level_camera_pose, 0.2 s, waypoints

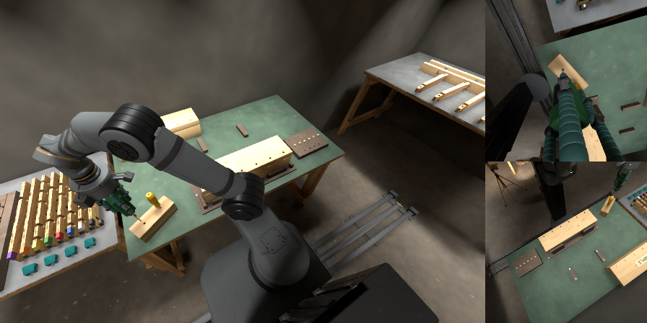R -422 629 297, 0 100 1, -83 0 55, 49. Base. Camera 866, 0 78 62, 100 0 0
R395657324500600501417500555049 B500500500

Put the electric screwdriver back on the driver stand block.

R395657324500600501417500555040
